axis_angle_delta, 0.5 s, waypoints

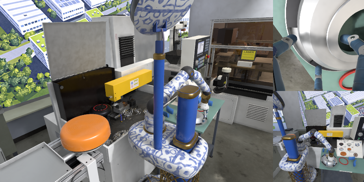R -95 -512 160, 8 2 -100, 63 -77 4, 100, tips 0 -58 146, 51 29 146, -51 29 146. Base. Camera -473 820 947, 59 -71 -38, -78 -63 -4

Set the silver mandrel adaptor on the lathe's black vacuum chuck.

position: 0.0 0.0 -0.7; rotation: -0.92 0.33 -0.22 0.1; gripper: 10.0; index: 0.0 0.0 0.0; middle: 0.0 0.0 0.0
base: 0.0 0.0 0.0
